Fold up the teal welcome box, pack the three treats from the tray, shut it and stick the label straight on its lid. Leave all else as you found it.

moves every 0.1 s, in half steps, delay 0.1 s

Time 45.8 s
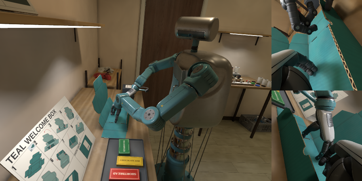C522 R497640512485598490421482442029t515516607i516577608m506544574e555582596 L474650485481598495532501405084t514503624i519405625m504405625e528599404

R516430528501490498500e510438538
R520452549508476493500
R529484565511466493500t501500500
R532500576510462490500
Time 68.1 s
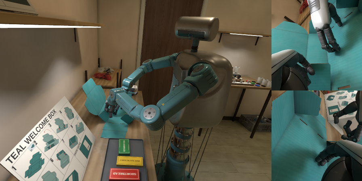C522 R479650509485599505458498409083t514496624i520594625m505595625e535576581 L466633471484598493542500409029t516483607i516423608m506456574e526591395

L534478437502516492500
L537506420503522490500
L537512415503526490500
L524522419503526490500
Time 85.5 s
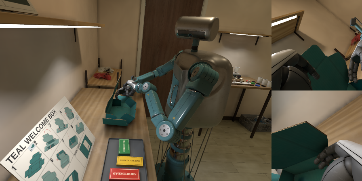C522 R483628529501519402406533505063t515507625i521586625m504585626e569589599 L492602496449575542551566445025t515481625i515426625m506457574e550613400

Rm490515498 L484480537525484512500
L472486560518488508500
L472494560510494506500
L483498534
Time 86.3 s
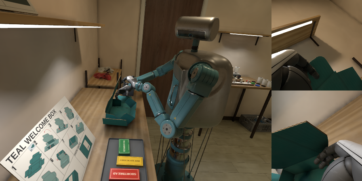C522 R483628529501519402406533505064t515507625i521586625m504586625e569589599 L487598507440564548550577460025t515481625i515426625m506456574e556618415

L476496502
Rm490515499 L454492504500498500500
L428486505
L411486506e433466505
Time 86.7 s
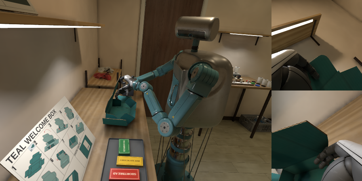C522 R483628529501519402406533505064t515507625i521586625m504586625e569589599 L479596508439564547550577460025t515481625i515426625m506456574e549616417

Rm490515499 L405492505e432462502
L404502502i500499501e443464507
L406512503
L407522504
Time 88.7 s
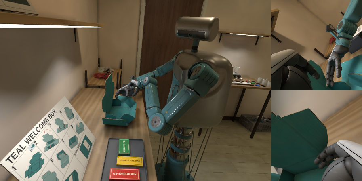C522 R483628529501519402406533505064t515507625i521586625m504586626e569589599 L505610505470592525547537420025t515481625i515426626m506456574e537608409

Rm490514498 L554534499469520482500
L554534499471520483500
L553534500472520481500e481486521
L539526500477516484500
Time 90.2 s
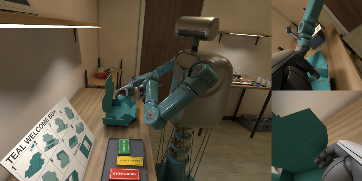C522 R483628529501519402406533505064t515507625i521586625m504586625e569589599 L520619504488599503535507407025t515481625i515426626m506456574e532604415

R503526499m490515499 L492590502
R502526497500500496500 L486606501
R502526497500498496500 L474592501
R503526495500498496500 L465552501
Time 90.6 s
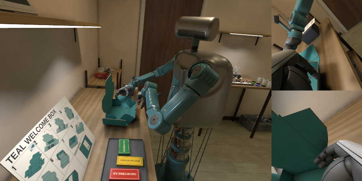C522 R483629529500520402405530506064t515507625i521586625m504586626e570590598 L518638505488599503535507407025t515481625i515426626m506456574e539609411

R501526494499498495500 L458510501
Rm491514498 L454488504
R501526498499498495500 L455486502
R502528497498498503500 L467492502i500499499
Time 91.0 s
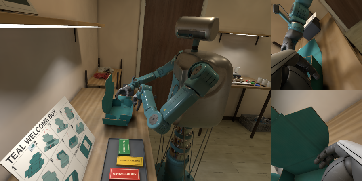C522 R484629528500520402404527506064t515507625i521586625m504586625e570591598 L509638505488599503535507406025t515481625i515426626m506456574e536607411

R504530498499498513500 L478498501
R505532499500500516500m491513499 L481500501
R504530500500500516500 L483502502
R502528501499500513500m491511500 Li499499500
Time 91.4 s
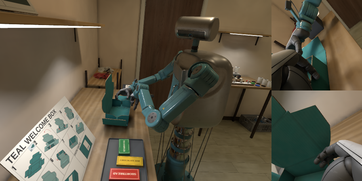C522 R485631527497521402401511505066t515507625i521586625m504590625e575599593 L506637505488599503535507407025t515481625i516426625m506456574e534606412

R499526502499500513500m492509500
R502528501500500516500m492505500
R502528501502500517500m493503500 L497502501
R501528503502500517500m493501500 Li500499501
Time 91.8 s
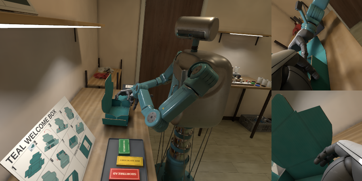C522 R485634527494521402400494505068t515507625i521586625m503594626e579605587 L505637505488599503535507407025t515481625i515426625m506456574e534605412

R499526502500500516500m494499499 L500500500
R499524502499500509500m495498499 L517492498
R500520500t495499499m496498499 L533484491
R500518496t492499499m496498500 L524486458500504500500i500501500
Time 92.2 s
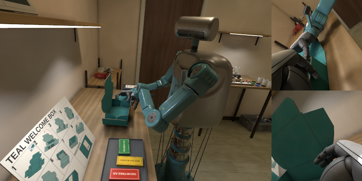C522 R485635527492520402401484505065t522508625i521586625m502591625e579609583 L509635504488599503535507407026t515481625i515424626m506456574e535606411

R499518490t491498499m497497500 L504492424502506501500
R498518487t489498499 L493496404502506501500
R499518486t488498499m498497500 L492496401503506499500
R499520486t487498499m498497500 L492498401503508499500
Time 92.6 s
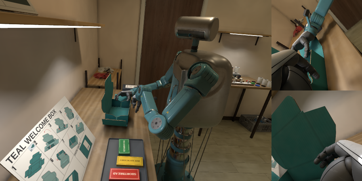C522 R485634525492520402401485505065t521507624i521586625m502589625e579609582 L509634486487599505531509405025t515481625i515425626m506456574e538603392

R498520487t487499499m498497500 L492500401502508501500
R501520491t486499499m498496500 L494502402500506500500
Rt485500499 L497506401497506501500
R502520497t484501499m498496500 L497508401497506501500
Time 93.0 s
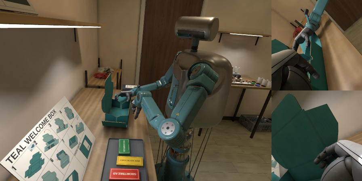C522 R484634524492520402401486505067t520505624i521586625m503588625e579609582 L508634465486599506526510404025t515481625i515425626m506456574e546593372

Rt483502499m499496500 L497508401497506501500
Rt483502499 L496508403497506501500
Rt482502498 L496508403497508501500
Rt482503498m499496500 L496510403496508500500
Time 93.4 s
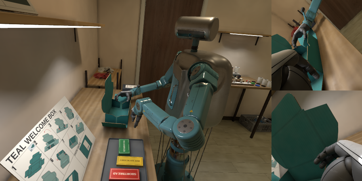C522 R484634524492520402401486505066t519506625i521586625m504587625e578609582 L508635444485599506521509403025t515481625i515425626m506456574e555579357

Rt481503498 L497508408496506500500
L498506443
Rt480503498 L498502480
L498502499500500500500
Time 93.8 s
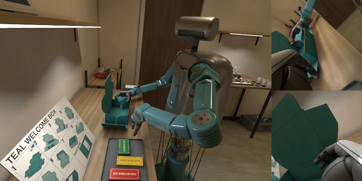C522 R484634524492520402401487505064t518507625i521586625m504586625e578609582 L508636431485599504518507402025t515481625i515425626m506456574e560571351

Rt480502497
Rt480502497
Rt479502497 L497500501
Rt479501497
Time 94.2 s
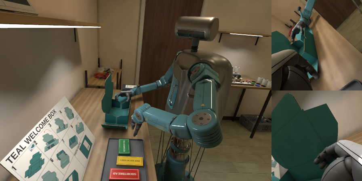C522 R484634524492520402401487505063t517508624i521586625m504586625e578609582 L508636431485599504518507402025t515481625i515425626m506456574e560571351

hold
Rt478500497m499498500
hold
L487506483504504500500
Rt478500497 L468514456513508501500
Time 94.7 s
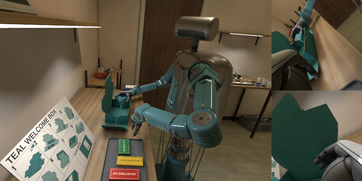C522 R484634524492520402401487505063t516508625i521586625m504586625e578609582 L508636431485599505518507402025t515481625i515425626m506456574e560570351

Rm500498500 L443518451517508503500
Rt478500496 L424514472512504503500
Rt478500496m500499500 L418512494506502501500e459534527
L416512502
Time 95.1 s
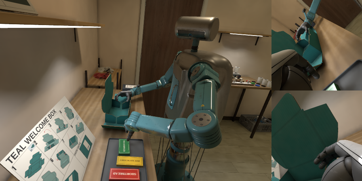C522 R484634524492520402401488505063t516508625i521586625m504585625e578609583 L495639424484598515513517402025t515481625i515425626m506456574e556575354

Rt477500496 L438508520503500502500
Rm499500500 L473500542510502503500
Rt477500496 L494492554514502504500
L501486554519502504500
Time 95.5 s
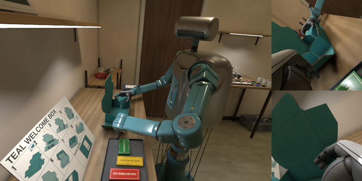C522 R484634524493520402401488505063t516508624i521586625m504586625e578609583 L485640430483596520512522403025t515481625i515425626m506456574e550580360

R502522497t477499496 L500484548526504503500
Rm499500500 L499482541532504505500
Rt476500496 L499484538536504505500
Rt477498496 L499486541537506508500
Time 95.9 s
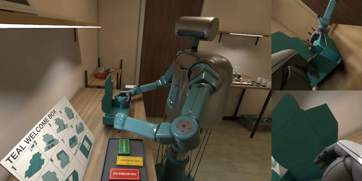C522 R484634524493520402401488505062t515509624i521586625m504586625e578609583 L486635440481590540508542410025t515481625i515425626m506456574e552587363

L498494543535508507500
L497500545536510505500
Rt478498496 L495504548535512504500
Rt478497496m500501500 L497506554530514504500e481540554
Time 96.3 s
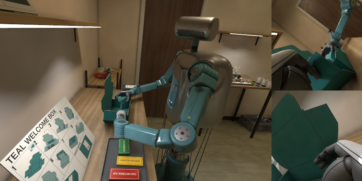C522 R484634524493520402401488505063t515508624i521586625m504586625e578609583 L486633450481575564501565424025t515481625i515426626m506456574e552598372

L496504560521516503500e471528555
Rt479497496 L494502563515518502500i500499499e464522558
Rt479497496 L494500566504520500500e458512552
Rt479496497 L493496568496518500500e456500544
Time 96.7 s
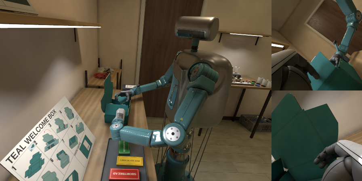C522 R484634524493520402401488505063t515508624i521586625m504587625e578609583 L485633463489564576491576435025t515481625i515425625m506456574e545603384

Rt480496497 L494494550494512499500
Rt480496497 L496498523
Li500500501
Rm499499500 L497502501497500501500
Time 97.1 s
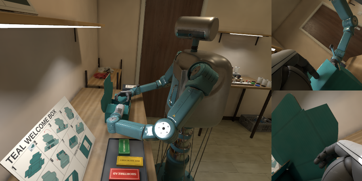C522 R484634524493520402401488505065t515507625i521586625m504587625e578609583 L485632471495566575486574434025t515481625i515425625m506456574e541602388

Rt480497496 L497502501
Rt481497496
hold
Lt499497500i500503500
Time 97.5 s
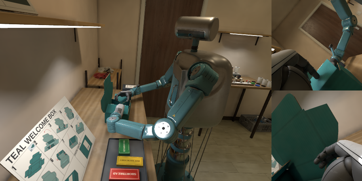C522 R484634524492520402401488505063t515508624i521586625m504587625e578609583 L485632471495566575486573434025t515481625i515425626m506456574e541602388

Rt481495497 L500504504488498500500t500495500i500505500
L499504509477496500500t500495500i500506500
L499508506478496501500t500500499i500506500
L497516501488498500500t500501500i500507500
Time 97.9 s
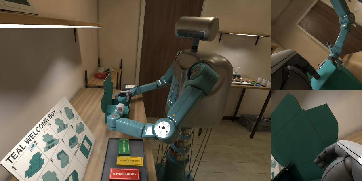C522 R484634524492520402401488505064t516507625i521586625m504587625e578609583 L485633472493574567487566426022t515478625i515427626m506456574e540600385

L497522498i500508500
L498526496498500499500t500495499i501509498
Rt480495496 L498524496t501492499i502509498m500500498
L498522496m500500497
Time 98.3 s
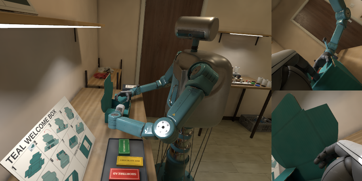C522 R484634524492520402401487505064t516507625i521586625m504587625e578609582 L485637471493576565487564424020t515478624i515430626m506456574e540600386

L498518496t501495499i501507498
L498516496t500498500
L496510495m500500499
L496508495
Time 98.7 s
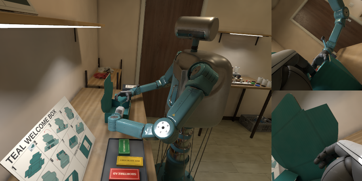C522 R484634524492520402401488505064t515507624i521586625m504586625e578609583 L485639470493576565487564424014t515473623i516431625m506456572e540601387

Lt501498500i501508499m500500499
Lt501497499i501509498m500500499
L497512498497498501500t501496499i501511498m500500498
L497518498496498500500t500496499i501512497
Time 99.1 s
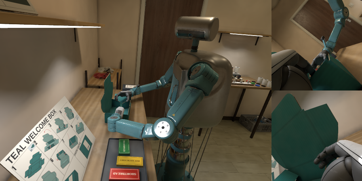C522 R484634524492520402401488505064t515507624i521586625m504586625e578609583 L485639470493576565487564424014t516472623i516431625m507456571e540601387

R505512496 L497522498491498499500t500496499i501513497
R505500496 L497524498487498499500t500496499i501514496m500500499
R505488496 L496520500481498501500t501492498i502513497e490484490
R502478497502500504500t486495497 L497524501477496500500t501492498i502513497
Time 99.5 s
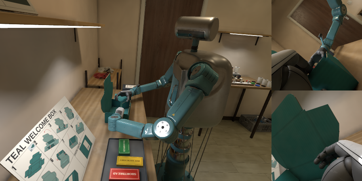C522 R484632524492520402401488505063t508508624i521586625m503586625e579608584 L485641470492579560487559420008t516468622i515434624m507456568e539599385

R499478506514494504500t492495498m501500500 L497528501475496499500t501492498i502514496m500501500
R495478513526488503500t499498499 L497530501473496498500t501492498i502515496
R494480518532484505500t513502502 L499530502470496499500t501491498i502516496
R493482519533484503500t516504503 L499530502471496497500t501490497i502515495m500501501
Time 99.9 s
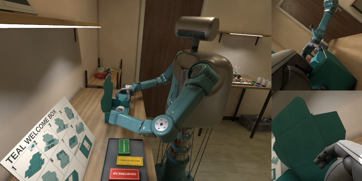C522 R485628525498533406401486497068t499503621i521586625m504586625e576600592 L484641471489588546489545411002t516465622i517439624m507455566e536594382

R493482519534484501500t514503503 L498528503471496497500t501489496i502514495
R496482519534484501500 L498526503471496497500t501488496i502514495m500501500
R496482519536482502500 L498520503476498498500t501487496i502515495
R496484519536482502500t501501500 L499516502480498498500t501486496i502516494m500500501
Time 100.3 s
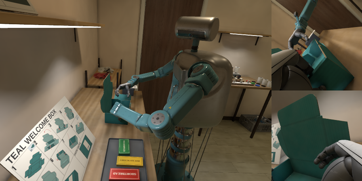C522 R485625529508555417403487482065t514506625i521586625m504586625e569588600 L484642471487595529491528404000t516463621i517443623m507456564e531589382

R496484519534484501500 L499508502488498497500t501484495i502518493
R498484520533484503500 L499500502t501483494i503520492m500499501e490488501
R502484520534482506500 L497498501t502481493i504521491
R503486518533480507500 Lt502479491i504522490m500500499
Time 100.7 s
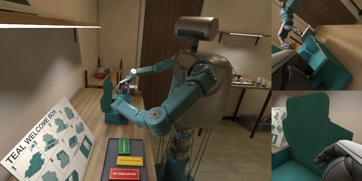C522 R485622534515575435406491467064t515507625i521586625m504586625e565579603 L484641471487597522492521402000t515463622i516444624m507456565e529586382

R505486519532480509500 Lt503480492i504520491
R506488522528478512500 Lt502487496i502513495m500500498
R509490524526476515500 Lt501490497i501511496m500499498
R511492525525476517500 Li502511496
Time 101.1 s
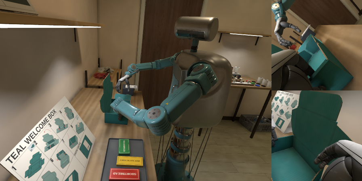C522 R487620539518588456413494452064t515507624i521586625m504586625e563575605 L484641471487597522493521402000t515463623i516444624m507455564e529586382

R513494526521476519500
R514496524519474520500
R516498525518474522500
R515498527518474522500
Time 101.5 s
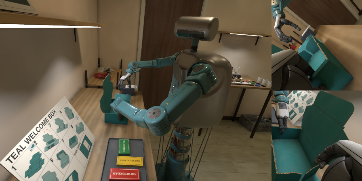C522 R489619545511596474424491435064t515507624i521586625m504586625e566572607 L484641471487597522492521402000t515463623i516444624m507455563e529586382

R515498527516474521500
R515498527516474521500
R516498525516474521500
R516496525516474521500e518476513
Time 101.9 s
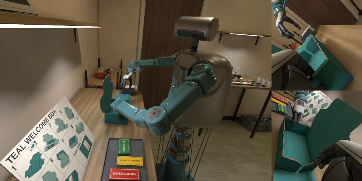C522 R492618552499599487440489421064t515507624i521586625m504586625e570569609 L484641471487597522492521402000t515463623i516444624m507455563e529586382

R511498518511484513500e513482510
R503500506504494505500
hold
hold
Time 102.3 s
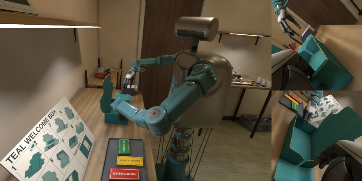C522 R494618555492599493449490414064t515507624i521586625m504586625e572567610 L484641471487597522493521402000t515463623i516444624m507455563e529586382

hold
hold
R500500500 L503500499
R503500499 L504500498
hold
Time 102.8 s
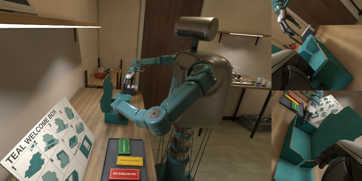C522 R494618555492599493449490414064t515507624i521586625m504586625e572567610 L485641471487597522492521402000t515463623i516444624m507455563e529586382

hold
hold
L500506500t501491497i501509497
L500510500t502494498i501506498
L500514500t501495499i500504499
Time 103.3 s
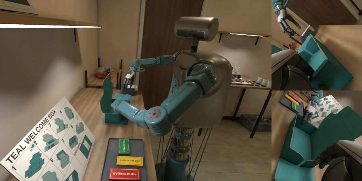C522 R494618555492599493449490415064t515507624i521586625m504586625e572567610 L485641470487597522493521403000t515463623i516444624m507455563e529587382

L502520501t501496499i501504499
L502522501
L501526498t501496499i501503499m500501501
L501532498t500497499i500504499m500501502
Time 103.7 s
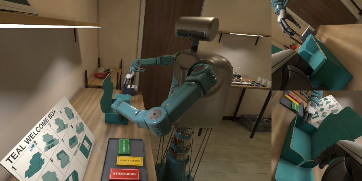C522 R494618555492599493449490414064t515507624i521586625m504586625e572567610 L485642471486596523492522403001t516465623i517444625m507454561e530587382

R497502501 L501536498
Lt500497499i500502499m500501503
L502534497m500502504
Lt500497500m500502505
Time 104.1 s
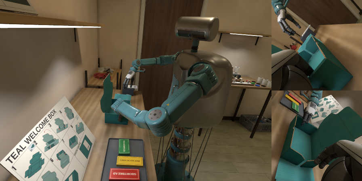C522 R495618555492599493449490415064t515507624i521586625m504586625e572567610 L484642471486596523492522403002t515466624i516444624m507455561e530588382

Li500501500
Lt500497500m500501506
Li500501500
L502530497t500495498i500504499m500501506
L501516498t501485495i502513495
L502500497t503475490i505523489m499501505
L506498490t504472487i506527486m499500502
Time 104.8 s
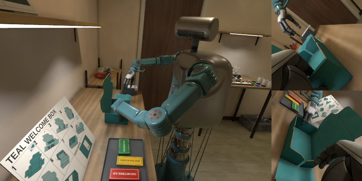C522 R494618555492599493449490415064t515507624i521586625m504586625e572567610 L485642470487597522492521403000t515463623i516444625m507456564e530587382

L509500480t504472487i506529485m500499500
L512500470m500499499
L514500464t503476489i505526487
L513500461t502481493i504520491m500500499
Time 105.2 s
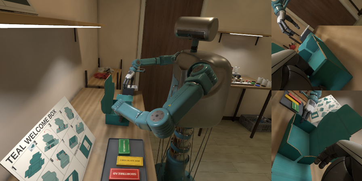C522 R494618555492599493449490415064t515507624i521586625m504586625e572567610 L487642465487597522492521402000t515463623i516445625m506455563e533586377

L513500466
L509504480
L502506492
Lt503484494i503517493
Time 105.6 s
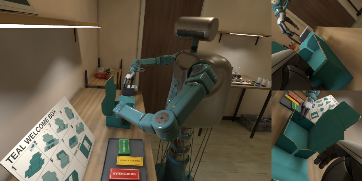C522 R494618555492599493449490415064t515507624i521586625m504586625e572567610 L489642460487597522492521403000t515463624i516445625m507455563e535586374

Lt503481492i504520491
L500506500t504478491i505523489
Lt504475489i505526487
Ri500501500 Lt504472487i506528485
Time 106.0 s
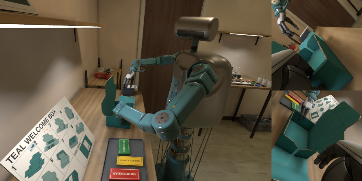C522 R494618555492599493449490415064t515507624i521586625m504586625e572567610 L489642460487597522492521402000t515463623i516445625m507455562e535586374

Rt501498500i500504500m500495499
Rt500492501i498510501m500478490
Rt500485500i496514500m501464472
Rt500483499i495514499m502464460
Rt500488498i496510498m503478460
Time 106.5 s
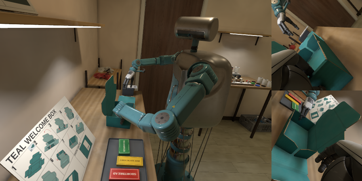C522 R494618555492599493449490415066t515497625i518598626m503557608e572567610 L489642460487597522492521402000t515463623i516445625m507455562e535586374

Rm502492476
Rm500497492
Rm500500496
hold
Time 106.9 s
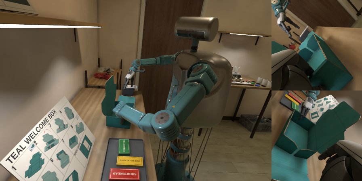C522 R494618555492599493449490415071t515488623i515605624m506543577e572567610 L489642460487597522492521402000t515463623i516445625m507455562e535586374

hold
hold
hold
hold
hold
hold
hold
hold
hold
hold
Lt505473487
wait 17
R506508506502496501500t500508502i500491502
